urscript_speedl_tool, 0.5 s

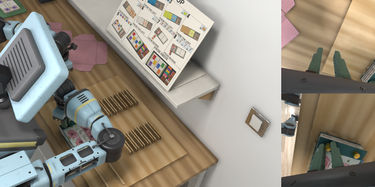R -183 1318 1058, 0 100 1, 40 -1 92, 13. L -228 1269 1285, 0 100 1, 67 1 -74, 26. Base. Camera 1380, 7 72 69, 99 -10 0

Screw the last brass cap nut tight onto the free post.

speedl(in_tool([0.000, 0.002, 0.000, 0.01, 0.00, 2.08]), a=5) # right
rq_move(231) # right
speedl(in_tool([0.000, 0.000, 0.000, 0.00, 0.00, 0.00]), a=5) # left
rq_move(195) # left
set_base([0.000, 0.000, 0.000])
